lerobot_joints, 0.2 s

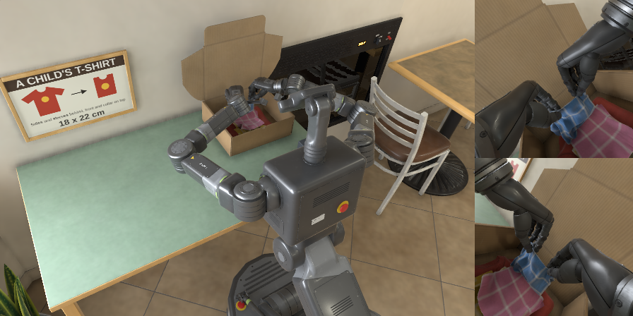R joints 76 51 -59 103 56 -44 26, 628 -159 140, 39 26 -88, 78 41 47, 0, tips 15 42 125, 21 52 126, 4 49 124, -12 47 121, -28 49 110. L joints 88 15 -76 93 27 -59 64, 628 -89 141, 41 -26 -87, -81 33 -48, 0, tips 15 -38 125, 21 -51 126, 4 -51 126, -13 -47 122, -28 -49 109. Torso joints 190. Base. Camera -514 648 1157, 59 -39 -71, -51 -86 4
{"right_j1.pos": 75.9, "right_j2.pos": 50.7, "right_j3.pos": -58.8, "right_j4.pos": 103.3, "right_j5.pos": 56.3, "right_j6.pos": -43.8, "right_j7.pos": 26.3, "right_grip.pos": 0, "right_thumb_x.pos": 14.7, "right_thumb_y.pos": 42.0, "right_thumb_z.pos": 124.9, "right_index_x.pos": 20.6, "right_index_y.pos": 51.7, "right_index_z.pos": 125.9, "right_middle_x.pos": 4.2, "right_middle_y.pos": 48.7, "right_middle_z.pos": 124.4, "right_ring_x.pos": -12.4, "right_ring_y.pos": 46.5, "right_ring_z.pos": 121.4, "right_little_x.pos": -27.9, "right_little_y.pos": 49.0, "right_little_z.pos": 109.6, "left_j1.pos": 87.8, "left_j2.pos": 15.5, "left_j3.pos": -76.1, "left_j4.pos": 92.6, "left_j5.pos": 26.6, "left_j6.pos": -59.3, "left_j7.pos": 63.8, "left_grip.pos": 0, "left_thumb_x.pos": 15.5, "left_thumb_y.pos": -37.6, "left_thumb_z.pos": 125.3, "left_index_x.pos": 20.7, "left_index_y.pos": -51.3, "left_index_z.pos": 125.9, "left_middle_x.pos": 4.4, "left_middle_y.pos": -51.5, "left_middle_z.pos": 125.7, "left_ring_x.pos": -12.5, "left_ring_y.pos": -47.3, "left_ring_z.pos": 121.7, "left_little_x.pos": -27.5, "left_little_y.pos": -48.7, "left_little_z.pos": 109.4, "t1.pos": 190.4, "forward.pos": 0.0, "left.pos": 0.0, "turn_left.pos": 0.0}

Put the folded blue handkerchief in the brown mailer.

{"right_j1.pos": 73.7, "right_j2.pos": 52.5, "right_j3.pos": -58.3, "right_j4.pos": 106.9, "right_j5.pos": 53.9, "right_j6.pos": -43.4, "right_j7.pos": 28.8, "right_grip.pos": 0, "right_thumb_x.pos": 17.2, "right_thumb_y.pos": 61.3, "right_thumb_z.pos": 117.4, "right_index_x.pos": 20.4, "right_index_y.pos": 39.0, "right_index_z.pos": 120.8, "right_middle_x.pos": 4.5, "right_middle_y.pos": 44.8, "right_middle_z.pos": 122.6, "right_ring_x.pos": -12.4, "right_ring_y.pos": 46.5, "right_ring_z.pos": 121.4, "right_little_x.pos": -27.9, "right_little_y.pos": 49.0, "right_little_z.pos": 109.6, "left_j1.pos": 86.2, "left_j2.pos": 16.2, "left_j3.pos": -76.3, "left_j4.pos": 96.1, "left_j5.pos": 24.5, "left_j6.pos": -61.1, "left_j7.pos": 65.5, "left_grip.pos": 0, "left_thumb_x.pos": 16.7, "left_thumb_y.pos": -59.5, "left_thumb_z.pos": 117.0, "left_index_x.pos": 19.7, "left_index_y.pos": -39.2, "left_index_z.pos": 120.9, "left_middle_x.pos": 4.8, "left_middle_y.pos": -46.5, "left_middle_z.pos": 123.0, "left_ring_x.pos": -12.5, "left_ring_y.pos": -47.3, "left_ring_z.pos": 121.7, "left_little_x.pos": -27.0, "left_little_y.pos": -49.3, "left_little_z.pos": 109.3, "t1.pos": 190.4, "forward.pos": -0.1, "left.pos": 0.1, "turn_left.pos": 0.0}
